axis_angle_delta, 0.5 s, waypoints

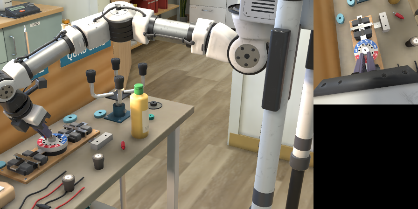R 710 302 78, 5 -56 -83, -100 -8 0, 8. Base. Camera -150 992 641, 52 -75 -41, -82 -57 -1

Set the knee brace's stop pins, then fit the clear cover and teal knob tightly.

position: 0.0 0.2 -1.6; gripper: 0.0
